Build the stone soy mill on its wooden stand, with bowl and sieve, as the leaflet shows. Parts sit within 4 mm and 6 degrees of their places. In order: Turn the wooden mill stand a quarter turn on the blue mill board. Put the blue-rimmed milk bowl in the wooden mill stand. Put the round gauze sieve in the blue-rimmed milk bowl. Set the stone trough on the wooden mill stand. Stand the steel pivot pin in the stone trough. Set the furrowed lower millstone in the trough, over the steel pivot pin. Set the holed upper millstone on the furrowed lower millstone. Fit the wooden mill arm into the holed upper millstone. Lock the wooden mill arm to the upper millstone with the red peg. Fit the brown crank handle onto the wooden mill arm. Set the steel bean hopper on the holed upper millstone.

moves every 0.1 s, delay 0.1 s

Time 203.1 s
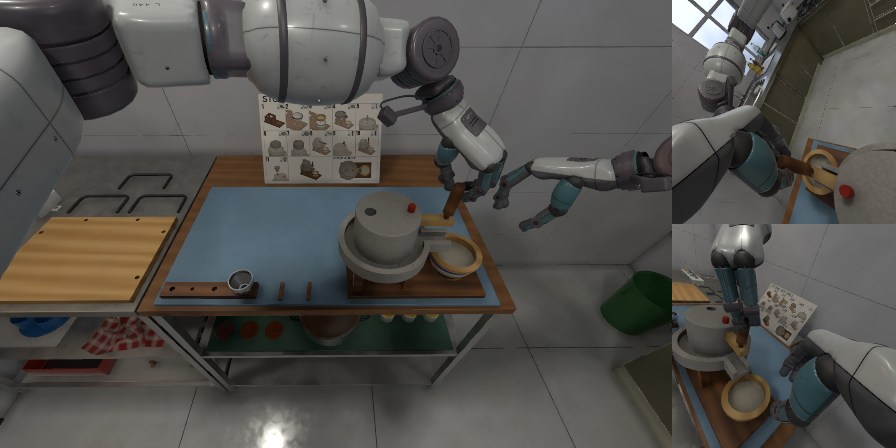C545 R596602360472596500452486587044t521526653i529591655m506590654e672540236 L560587360516597520422501562012t521462653i530424655m506435653e428518334 E500546

L500509500e501501500
L500507500
hold
hold
L500500500
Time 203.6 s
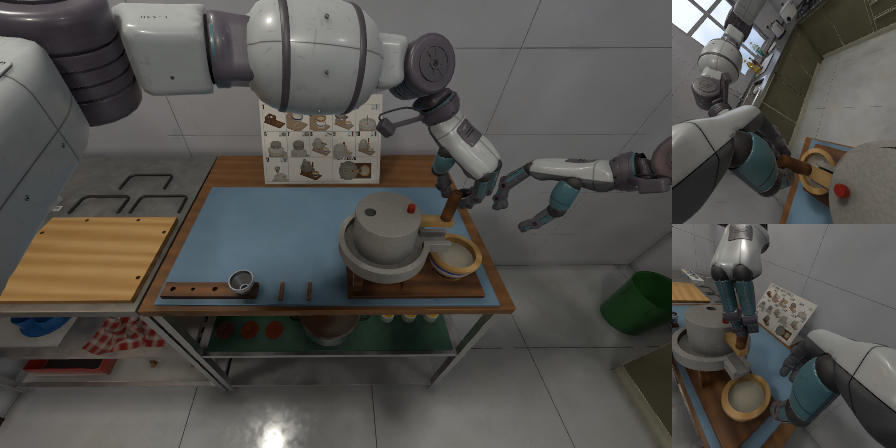C545 R596603360472596500452486587044t521526653i529591655m506590654e672540237 L560591360516597520422501562012t521462653i530424655m506435653e429520335 E500546

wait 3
Lt501496499i500505499
L500499501t500499500i500501500
Lt500501500i500499500m500499500
L500500500
Lt500501500i500499500m500498500
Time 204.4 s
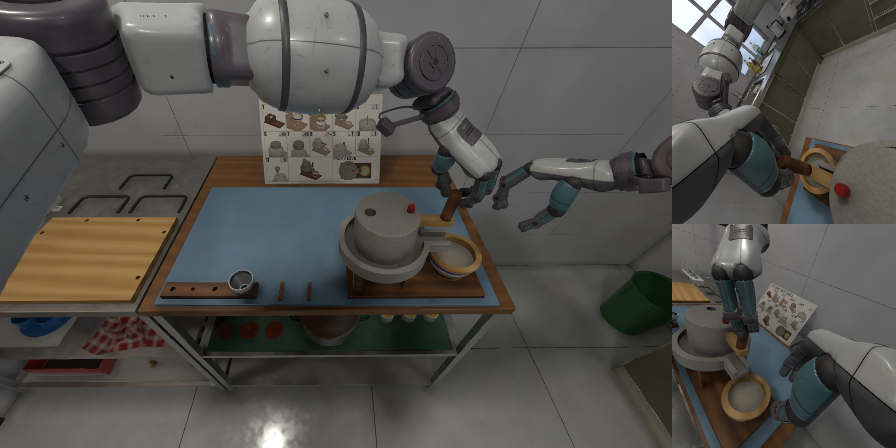C545 R596602360472596500452486587044t521526653i529591655m506590654e672540237 L560590360516597520422501562014t521463653i530422655m506435653e429520335 E500546

Lt500501500i500499500m500498500
Lt500505500i500495500m500494501
Lt500508500i500492500m500487501
Lt500511500i500490500m500481501
L500498500t500511500i500489500m500481501
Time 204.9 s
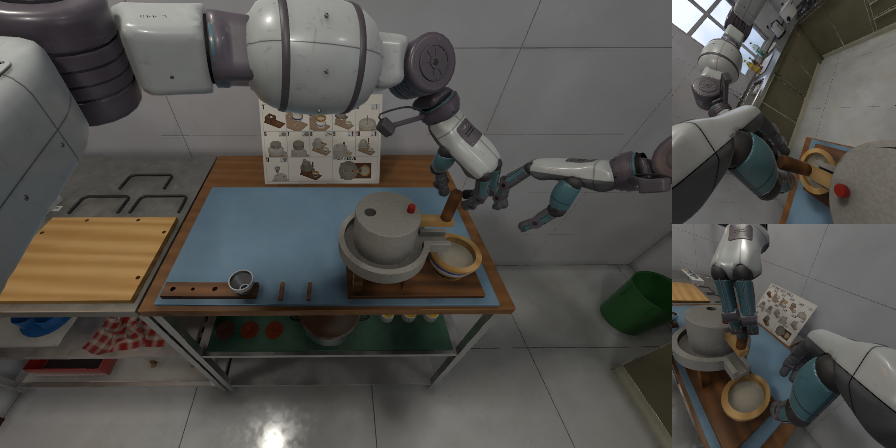C545 R596602360472596500452486587044t521526653i529591655m506590654e672540237 L560591360516597520422501562029t521469653i530415655m506424654e429520335 E500546

L500490500t500511500i500489500m500484501
L499480500t500511500i500489499m500487500
L495470499500499500500t501512500i500489500m500488500e495482496
L487467497500498500500t501512500i500489500m500488500e486477493
L470476495500495500500t500510500i500491500m500490500e468480489
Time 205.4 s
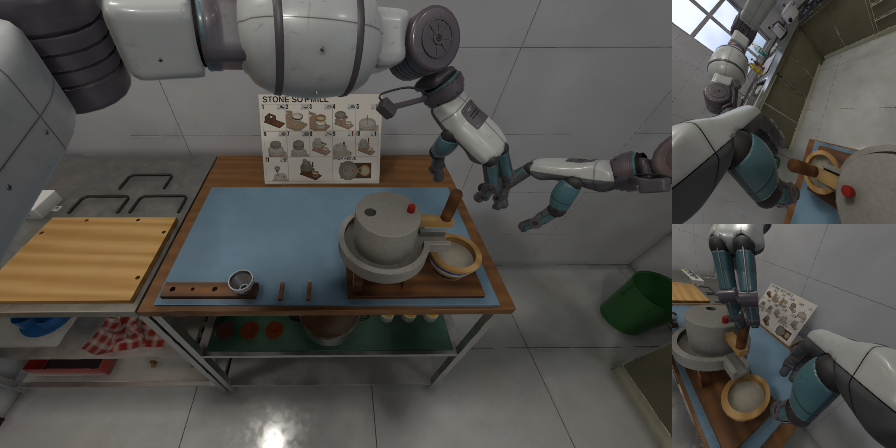C545 R596602360472596500452486587044t521526653i529591655m506590654e672540236 L559581360516597520421501561067t521487653i530398655m506400654e428516334 E500546

L454491493500492500500t500505500i500495500e454487486
L445502492500491500500t500501500i500499500e446490482
L444510491500491500500t500499500e446495480
L446512492500491500500e448496478
L447517492500491500500e450500477
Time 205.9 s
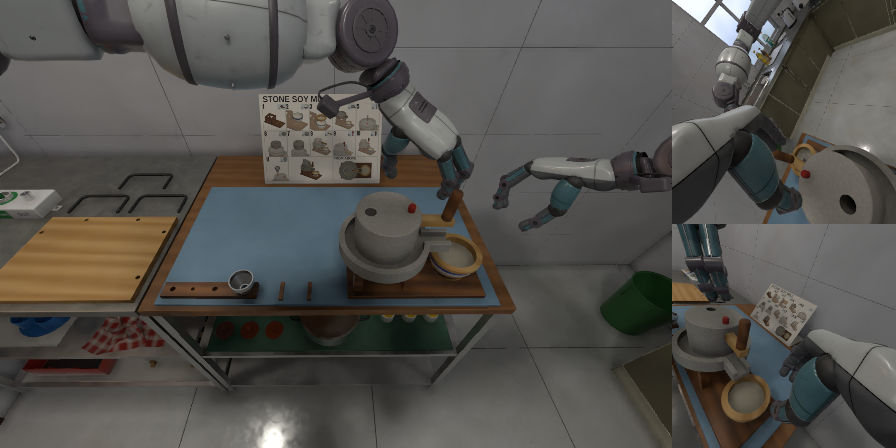C545 R596602360472596500452486587044t521526653i529591655m506590654e672541236 L534579356513596523413500549081t521493653i530392655m506392654e405508326 E500546

L448519492500491500500e452502475
L448517492500491501500e454501473
L447518492499491501500e456504472
L448519492499491500500e457505470
L449521493500492500500e459507469
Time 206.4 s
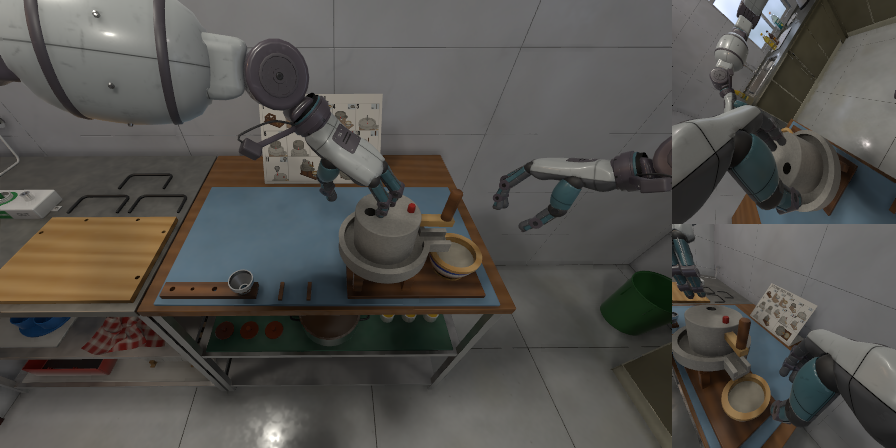C545 R596602360472596500452486587044t521526653i529591655m506590654e672540236 L506588351509596525406500534080t521493653i530392655m506392654e379509312 E500546

L450525493500492501500e461511469
L451529493500492501500e464513469
L453530493500492501500e467512469
L453531493500492500500e469514468
L454532493500492500500e470516467
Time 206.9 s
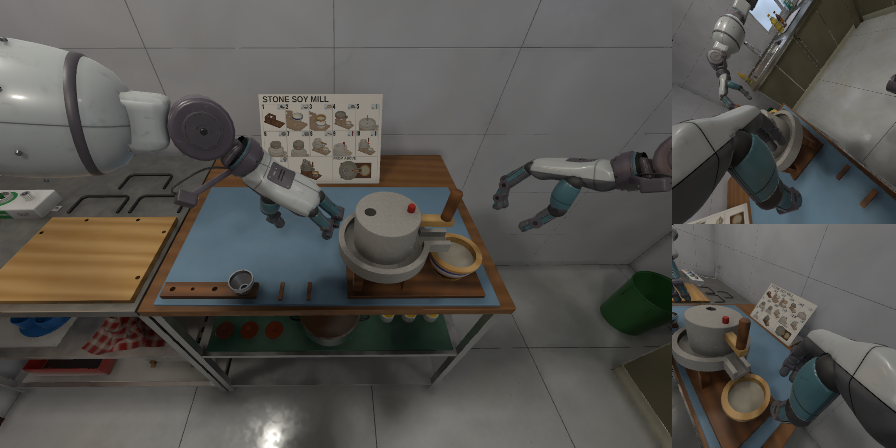C545 R596602360472596500452486587044t521526653i529591655m506590654e672540236 L481603347505596527402500519080t521493653i530392655m506392654e359515295 E500546

L454532493500492501500e472518467
L454531493500492501500e474518466
L454531493500492500500e473525462
L455531494500492500500e475529461
Re500500500 L458532494500493501500e481524466
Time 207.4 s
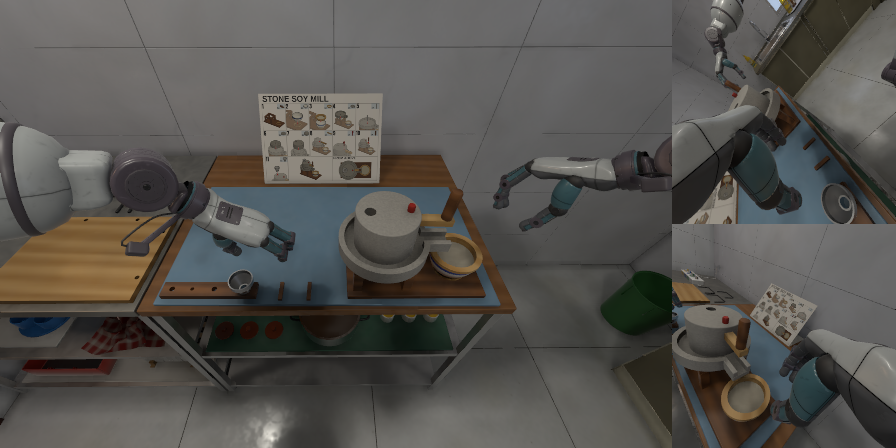C545 R596602360472596500452486587044t521526653i529591655m506590654e672540236 L456619343502596527400501505080t521493653i530392655m506392654e344525276 E500546

L464529495500494501500e486514473
L478526496500496501500
L491516500
L499510501
L500507500
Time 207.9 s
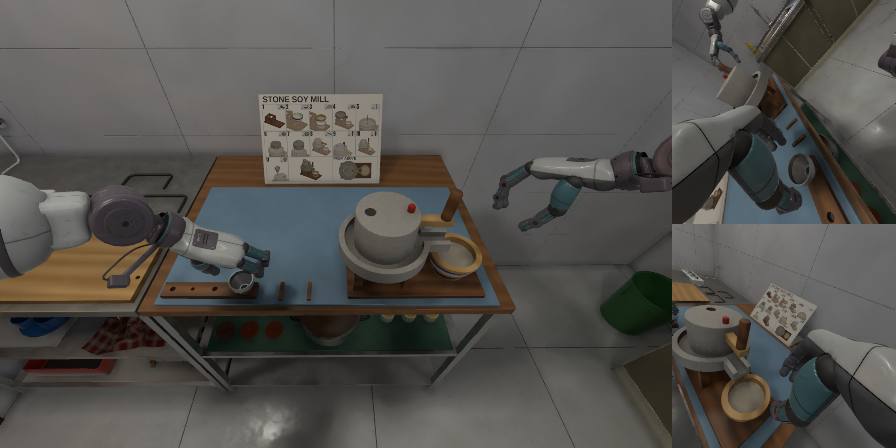C545 R596602360472596500452486587044t521526653i529591655m506590654e672541236 L444632341499596527400500497080t521493653i530392655m506392654e337534265 E500546

L500503500
hold
L500500500e499505498
Le499505498
hold
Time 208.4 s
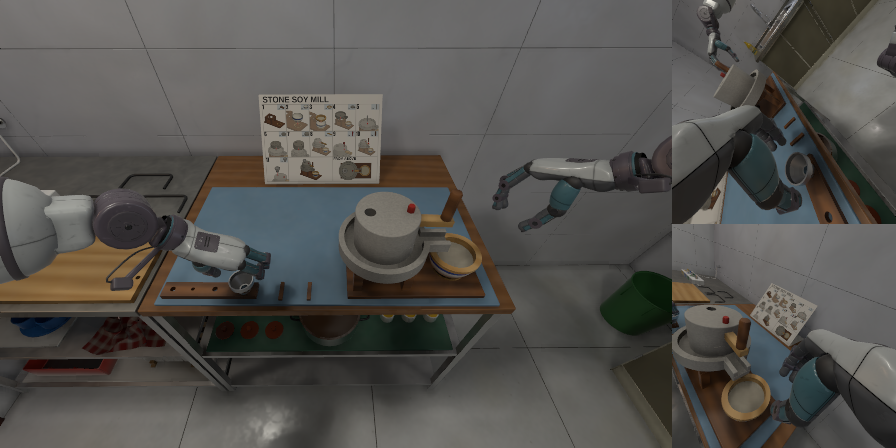C545 R596603361472596500452486587044t521526653i529591655m506590654e672541237 L444633342499596527400499497080t521493653i530392655m506392654e337535265 E500546

hold
L501505500500499499500
L501511500
L501515500
L500515500
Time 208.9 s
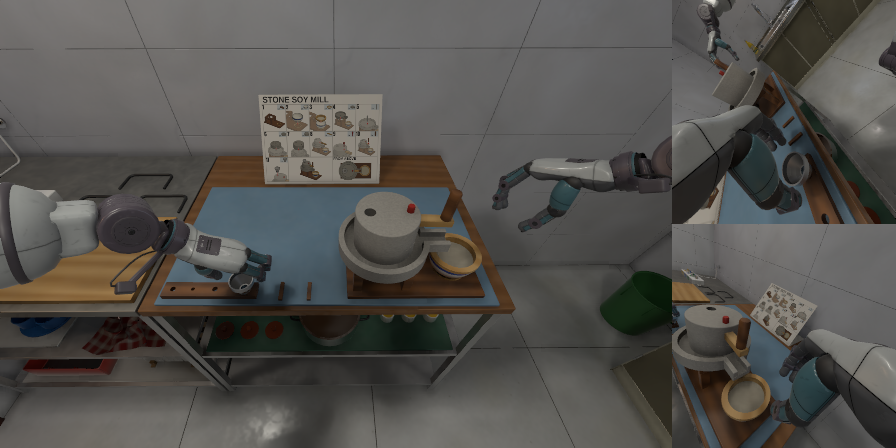C545 R596603360472596500452486587044t521526653i529591655m506590654e672541237 L444636342499596527400500496080t521493653i530392655m506392654e337537266 E500546

L500515500
L500512500e503501506
hold
L500502500
hold
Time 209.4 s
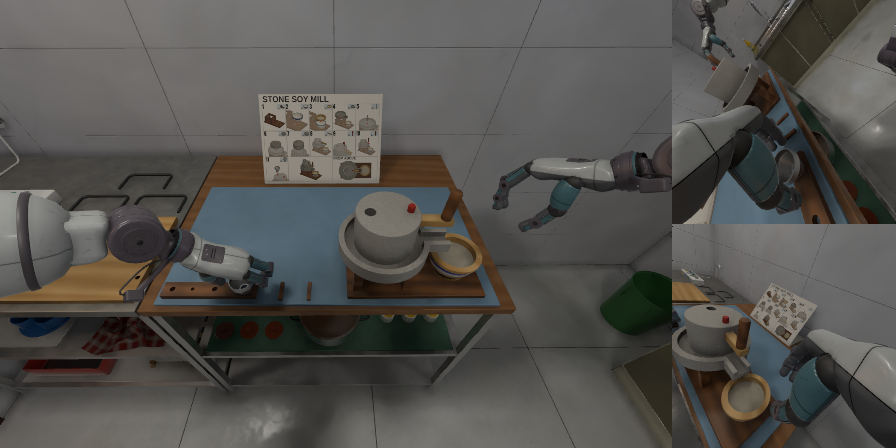C545 R596602360472596500452486587044t521526653i529591655m506590654e672541236 L444641341499596527400500497080t521493653i530392655m506392654e339538268 E500546

hold
Lt500498500i500501500m500502500
Lt500494500i500504500m500505500
Li500504500
Lt500495500i500505500m500505500
Lt500495500i500505500m500505500
Li500505500m500505500
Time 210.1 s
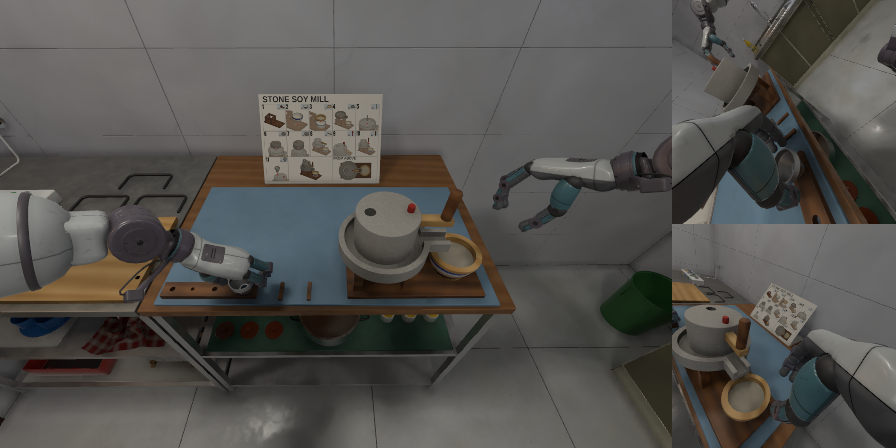C545 R596602360472596500452486587044t521526653i529591655m506590654e672541236 L444642341499596527400500496070t521487653i530396655m506397654e339538268 E500546

Lt500496500i500505500m500505500
Lt500496500i500505500m500505500
Lt500496500i500505500m500505500
Lt500496500i500505500m500505500
Lt500502500i500505500m500505500
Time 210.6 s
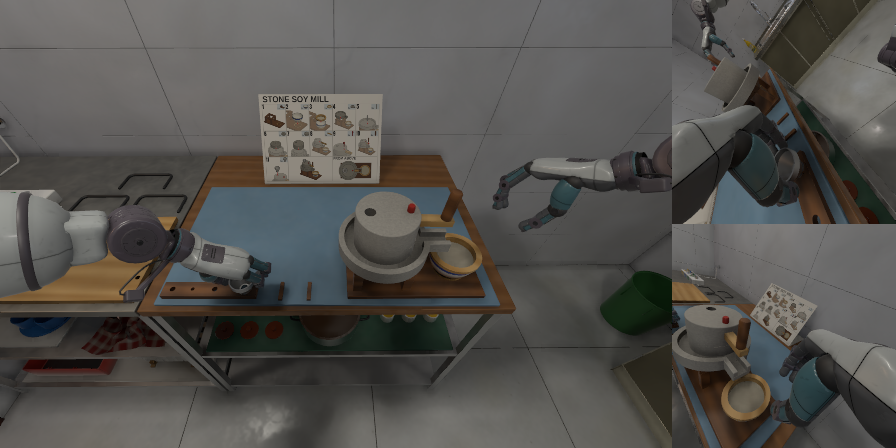C545 R596602360472596500452486587044t521526653i529591655m506590654e672541236 L444642341499596527400500497057t521482653i530404655m506405654e339538268 E500546

Li500501500m500505500
Lt500502500m500505500
Lm500505500
Lt500495500i500503500m500500499
Lt500489499i500506499m500501499
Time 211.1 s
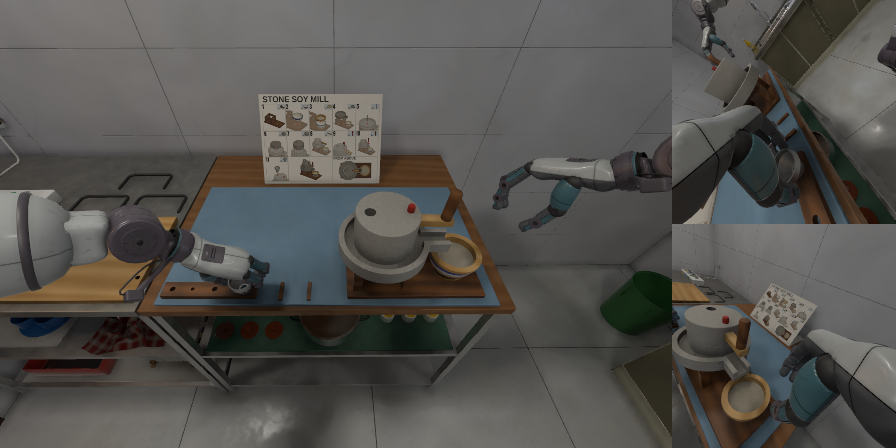C545 R596602360472596500452486587044t521526653i529591655m506590654e672541236 L444642341499596527400500497054t521484653i530407655m506412655e339538268 E500546

Lt501484499i500509499m500502499
Lt501485498i500509498m500504499
Lt501485498i500511498m500506499
hold
hold
L500490500
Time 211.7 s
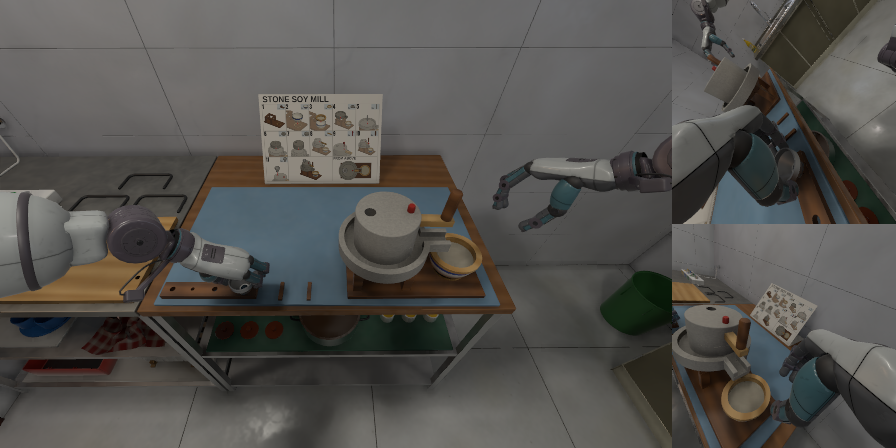C545 R596602360472596500452486587044t521526653i529591655m506590654e672541236 L444642341499596527400500496050t521480653i530408655m506411654e339538268 E500546

L501480500
L505470501500501500500
L510466501499502500500
L521465504500504500500e506485512
L530467506500506500500
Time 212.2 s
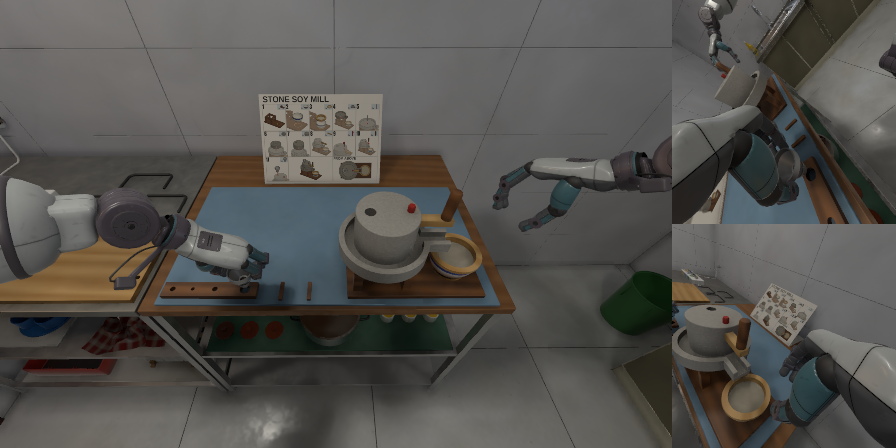C545 R596602360472596500452486587044t521526653i529591655m506590654e672541237 L446631342500596527400500498050t521480653i530409655m506412654e338535266 E500546

L536469508500507500500
L538471508499507500500
L539471508500507500500e521484533
L539471507500507500500e522483532
L538471507500507500500e522485530
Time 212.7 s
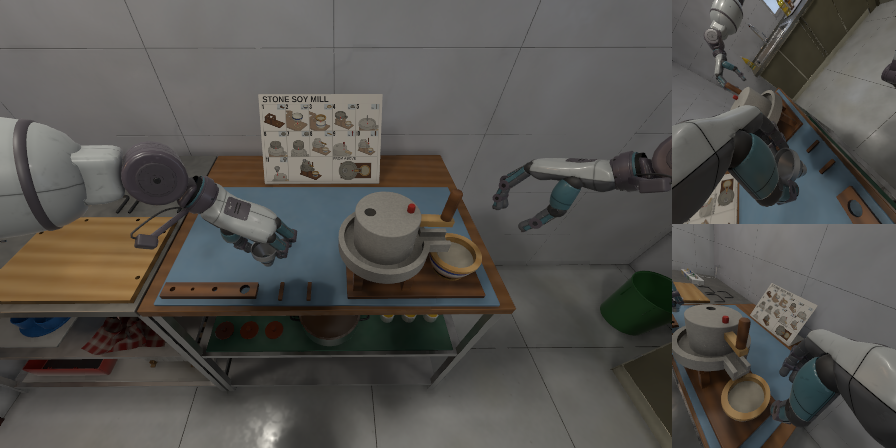C545 R596602360472596500452486587044t521526653i529591655m506590654e672541236 L464614346503596527400500510050t521480653i530409655m506412654e346527280 E500546

L538471508500507500500e523485529
L538472507500508500500e525486529
L539469508500508499500e525485527
L538472507500507499500
L538471508500507499500
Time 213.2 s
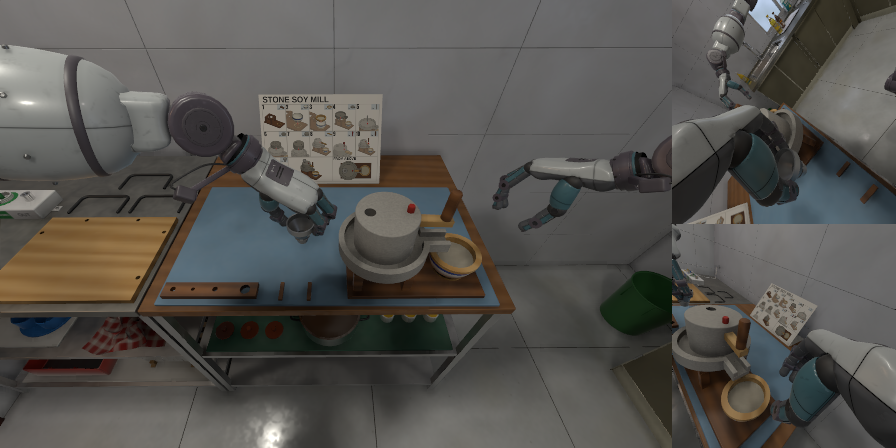C545 R596602360472596500452486587044t521526653i529591655m506590654e672541236 L484599350506596526403500523050t521480653i530409655m506412654e359519296 E500546

L538471508500507500500e529487525
L539472508500507500500e531487525
L540473508500507500500e534488525
L540478507500508500500e535493525
L540483508501508499500e536496524
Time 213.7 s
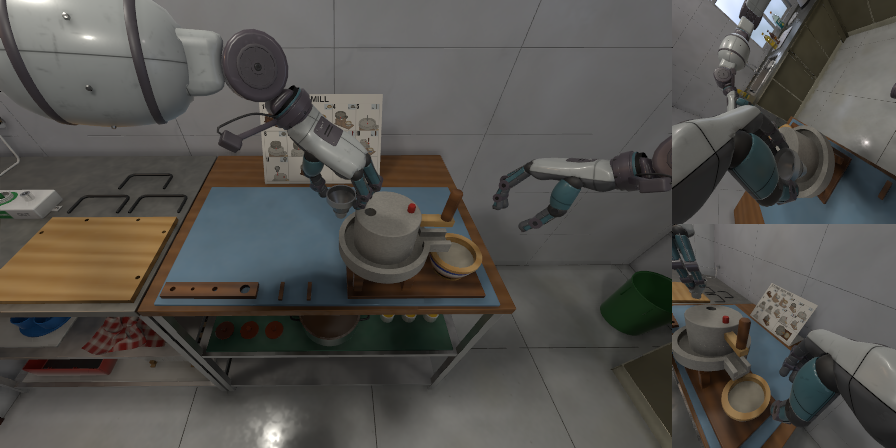C545 R596602360472596499452487587044t521526653i529591655m506590654e672541237 L504585354509596525407500536050t521480653i530409655m506412654e375513310 E500546

L537495507500507499500e533501522
L524504505500504499500e520505514
L508511502
L499511500
L498505500501500500500
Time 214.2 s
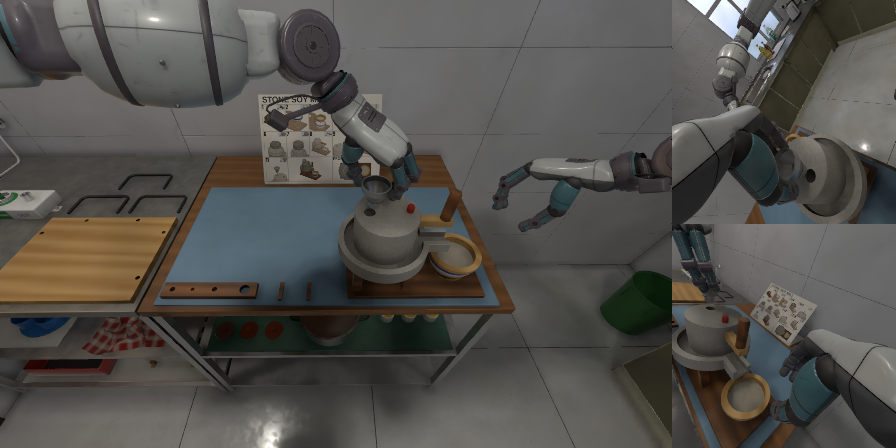C545 R596603360472596500452486587044t521526653i529591655m506590654e671541236 L519583357512596524411500545050t521480653i530409655m506412654e388514319 E500546

hold
L501501500
hold
hold
hold
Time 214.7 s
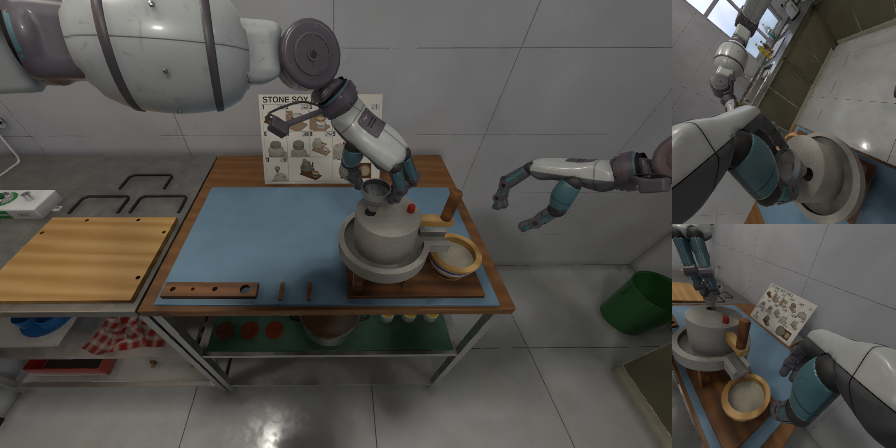C545 R596602360472596500452486587044t521526653i529591655m506590654e672541236 L519584357512596524411500545050t521480653i530409655m506412654e388514319 E500546

L499500500
hold
hold
L498502502499500500500
L496505504
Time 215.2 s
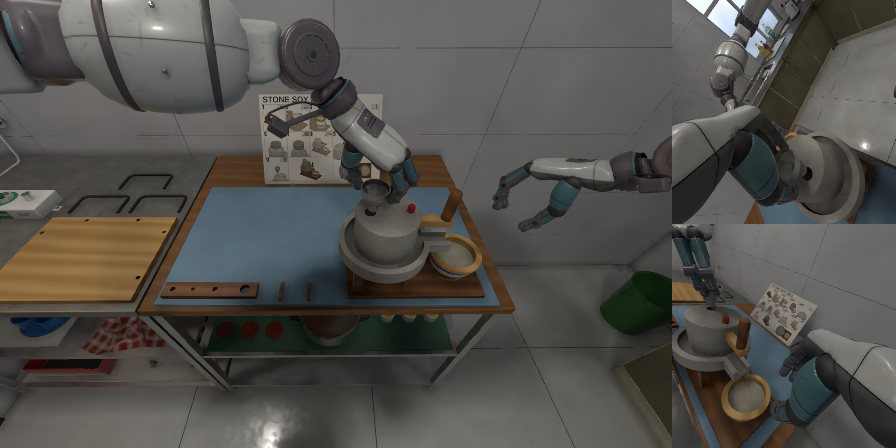C545 R596602360472596500452486587044t521526653i529591655m506590654e672541237 L519584357512596524411500545050t521480653i530409655m506412654e388514319 E500546

L497506503
L499506501
L500507500
L500508500
L500509500
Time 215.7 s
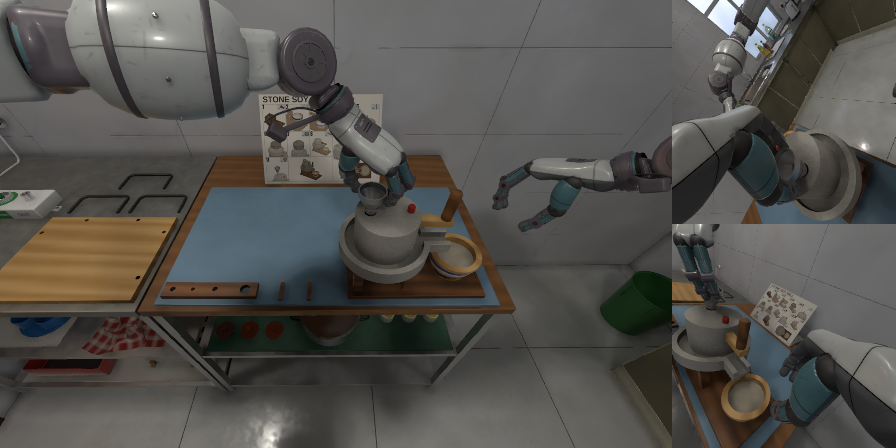C545 R596602360472596500452486587044t521526653i529591655m506590654e672541236 L518588358512596524411500545050t521480653i530409655m506412654e388517319 E500546

L500509500e501502501
L500508500e501502501
L500506500e499502500
Le499502500
L500501500
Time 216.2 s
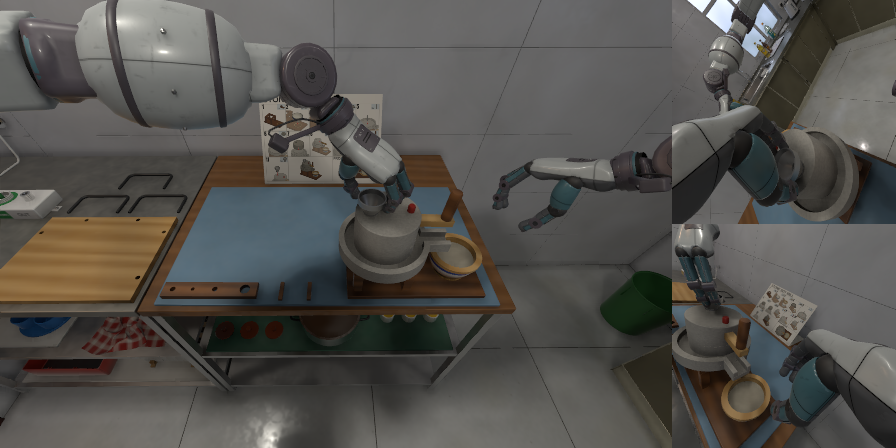C545 R596602360472596500452486587044t521526653i529591655m506590654e672541236 L518592358512596523411501545050t521481653i530409655m505412654e388519320 E500546

hold
hold
hold
R500495500t500498500i500501500m500502500 Lt501489499i499508499m501504499
R500491500t500495500i500505500m500505500 Lt500496500i500503500m500501500
R500497500t500491500i500508500m500509500 Lt500501500i500499500m500499500
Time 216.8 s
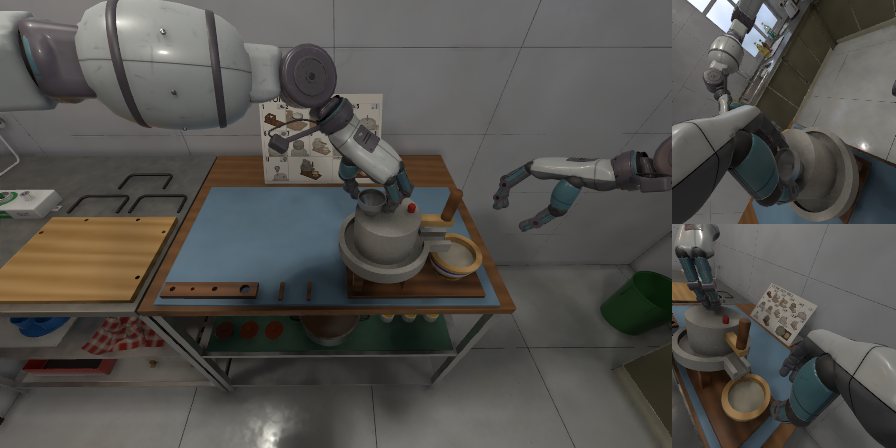C545 R596601360472596500452486587045t521525653i529591655m506591654e672541236 L518592358512596524411500545050t521481653i530409655m506412654e388518320 E500546

R500507500t500489500i500510500m500510500
R500508500t500489500i500511500m500511500 Li500499500m500499500
Rt500489500i500511500m500511500 Lt500501500i500499500m500499500
R500500500t500489500i500511500m500511500 L500499500t500503500i500497500m500497500
R500500500t500488500i500511500m500511500 Lt500506500i500492500m500491500
